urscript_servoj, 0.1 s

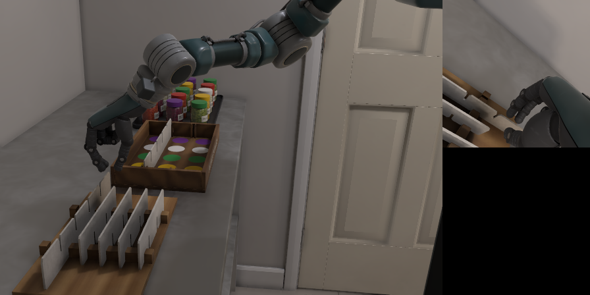R joints 36 25 -61 93 11 -68 58, 562 -28 98, 2 0 -100, 100 3 2, 12, tips 15 33 124, 24 61 125, 6 60 126, -10 41 66, -21 39 60. Torso joints 872. Base. Camera 283 761 446, 9 -93 -36, -99 -10 3
servoj([0.6214, 0.4442, -1.0636, 1.6177, 0.1868, -1.1909, 1.0178])
rq_move(223)
set_thumb([0.015, 0.033, 0.124])
set_index([0.024, 0.061, 0.125])
set_middle([0.006, 0.060, 0.126])
set_ring([-0.010, 0.041, 0.066])
set_little([-0.021, 0.039, 0.060])
set_torso([0.872])
set_base([0.000, 0.000, 0.0000])

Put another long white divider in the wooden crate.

servoj([0.6469, 0.2998, -1.0830, 1.5189, 0.1334, -1.2313, 1.0334])
set_thumb([0.015, 0.034, 0.125])
set_index([0.024, 0.060, 0.126])
set_middle([0.006, 0.060, 0.125])
set_little([-0.021, 0.039, 0.059])
set_base([0.000, 0.000, 0.0002])
